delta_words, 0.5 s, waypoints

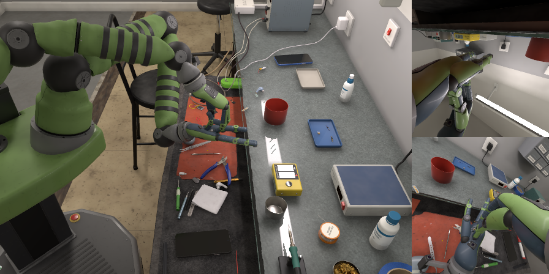R 19 727 830, -5 100 -2, 94 4 -34, 5, tips 16 26 146, 15 59 144, 6 33 81. L 74 669 859, 59 -78 22, -63 -27 73, 55, tips 79 -102 100, 37 -166 107, 6 -179 113. Camera 895, 0 68 73, 100 0 0

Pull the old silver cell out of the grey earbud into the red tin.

R left 2 down 3 tipaway 14 ccw 1 tipright 9 close 2t499498499i500498499m500501501 L right 0 close 1i500501500m500500500
